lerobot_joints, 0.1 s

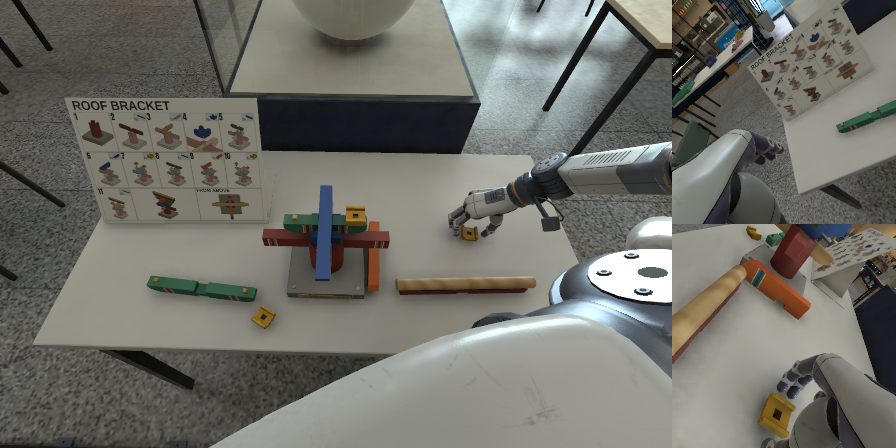R joints 47 84 -97 75 160 -41 -113, 361 -540 763, 0 0 -100, 60 80 0, 52, tips 15 13 125, 24 80 125, 6 80 125, -10 40 66, -22 39 59. L joints 93 95 -92 130 -101 55 -161, 430 350 1044, 0 0 -100, -94 34 0, 96, tips 15 12 123, 21 -106 124, 4 -106 125, -13 -107 122, -28 -104 102. Torso joints 736. Base. Camera 114 -34 1437, 51 -27 -82, -47 -88 0
{"right_j1.pos": 47.2, "right_j2.pos": 84.3, "right_j3.pos": -97.4, "right_j4.pos": 75.2, "right_j5.pos": 159.7, "right_j6.pos": -40.6, "right_j7.pos": -113.0, "right_grip.pos": 54, "right_thumb_x.pos": 15.0, "right_thumb_y.pos": 13.0, "right_thumb_z.pos": 124.5, "right_index_x.pos": 23.5, "right_index_y.pos": 79.8, "right_index_z.pos": 125.4, "right_middle_x.pos": 6.0, "right_middle_y.pos": 80.3, "right_middle_z.pos": 125.1, "right_ring_x.pos": -9.9, "right_ring_y.pos": 40.2, "right_ring_z.pos": 66.1, "right_little_x.pos": -21.6, "right_little_y.pos": 39.4, "right_little_z.pos": 59.4, "left_j1.pos": 92.9, "left_j2.pos": 94.8, "left_j3.pos": -92.2, "left_j4.pos": 129.6, "left_j5.pos": -100.9, "left_j6.pos": 55.1, "left_j7.pos": -161.5, "left_grip.pos": 100, "left_thumb_x.pos": 15.1, "left_thumb_y.pos": 12.0, "left_thumb_z.pos": 123.1, "left_index_x.pos": 21.1, "left_index_y.pos": -105.7, "left_index_z.pos": 124.2, "left_middle_x.pos": 4.0, "left_middle_y.pos": -106.2, "left_middle_z.pos": 125.3, "left_ring_x.pos": -12.5, "left_ring_y.pos": -106.9, "left_ring_z.pos": 121.5, "left_little_x.pos": -28.2, "left_little_y.pos": -104.4, "left_little_z.pos": 102.2, "t1.pos": 735.8, "forward.pos": 0.0, "left.pos": 0.0, "turn_left.pos": 0.0}

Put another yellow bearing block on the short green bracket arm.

{"right_j1.pos": 46.8, "right_j2.pos": 83.9, "right_j3.pos": -97.3, "right_j4.pos": 74.7, "right_j5.pos": 160.3, "right_j6.pos": -40.5, "right_j7.pos": -113.7, "right_grip.pos": 54, "right_thumb_x.pos": 15.1, "right_thumb_y.pos": 13.8, "right_thumb_z.pos": 124.0, "right_index_x.pos": 23.5, "right_index_y.pos": 79.7, "right_index_z.pos": 125.4, "right_middle_x.pos": 5.9, "right_middle_y.pos": 80.3, "right_middle_z.pos": 125.1, "right_ring_x.pos": -9.9, "right_ring_y.pos": 40.3, "right_ring_z.pos": 65.4, "right_little_x.pos": -21.1, "right_little_y.pos": 39.2, "right_little_z.pos": 59.3, "left_j1.pos": 92.9, "left_j2.pos": 94.8, "left_j3.pos": -92.2, "left_j4.pos": 129.6, "left_j5.pos": -100.9, "left_j6.pos": 55.1, "left_j7.pos": -161.5, "left_grip.pos": 100, "left_thumb_x.pos": 15.0, "left_thumb_y.pos": 12.0, "left_thumb_z.pos": 123.1, "left_index_x.pos": 21.1, "left_index_y.pos": -105.6, "left_index_z.pos": 124.2, "left_middle_x.pos": 3.9, "left_middle_y.pos": -106.2, "left_middle_z.pos": 125.3, "left_ring_x.pos": -12.6, "left_ring_y.pos": -106.9, "left_ring_z.pos": 121.5, "left_little_x.pos": -28.2, "left_little_y.pos": -104.4, "left_little_z.pos": 102.2, "t1.pos": 735.8, "forward.pos": 0.1, "left.pos": 0.2, "turn_left.pos": 0.0}
